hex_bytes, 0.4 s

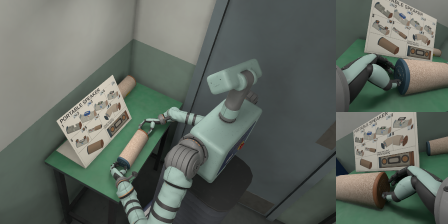R 79 1230 995, -40 48 -78, -89 1 46, 30, tips 13 18 105, 18 60 106, 4 60 106. L -18 1232 762, 29 48 83, 95 0 -33, 30, tips 12 -21 104, 18 -66 106, 3 -60 105. Base. Camera 1263, 13 72 69, 98 -18 0

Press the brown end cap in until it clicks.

7E37F87ED7FD8267EFA197EE7F88008008008008008008007EF8077DB8018288049EB7FA8078057F684C7F3800800800800800800
